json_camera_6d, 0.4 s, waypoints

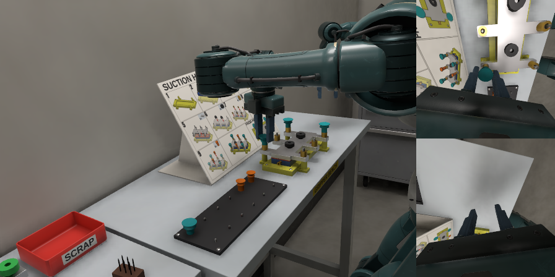R 409 -151 1298, 8 94 35, 98 0 -21, 41. L 160 -7 1073, 8 94 34, 61 22 -76, 30. Base. Camera 468, -8 -93 -35
{"right": {"position": [0.409, -0.151, 1.298], "rotation": [0.195, -0.354, 0.915, 0.978, -0.003, -0.210], "gripper": 0.041}, "left": {"position": [0.160, -0.007, 1.073], "rotation": [0.788, -0.271, 0.553, 0.611, 0.224, -0.759], "gripper": 0.030}, "base": [0.000, 0.000, 0.000]}

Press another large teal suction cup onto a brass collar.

{"right": {"position": [0.409, -0.152, 1.298], "rotation": [0.197, -0.354, 0.914, 0.977, -0.002, -0.211], "gripper": 0.041}, "left": {"position": [0.160, -0.007, 1.073], "rotation": [0.788, -0.268, 0.554, 0.611, 0.235, -0.756], "gripper": 0.045}, "base": [0.000, 0.001, 0.000]}
